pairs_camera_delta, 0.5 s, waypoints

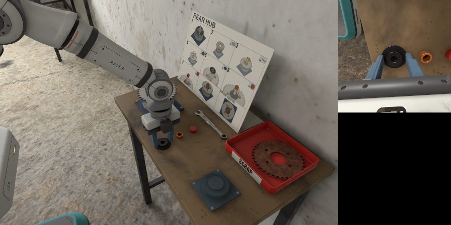R -21 95 798, 4 76 65, 87 -34 35, 46. Base. Camera 605, -4 -76 -65

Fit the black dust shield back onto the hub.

position x=+0 y=+0 z=+0 rotation rx=+0.4 ry=+0.2 rz=-0.2 grip=-46 | base forward=+0 left=+0 turn_left=+0.0
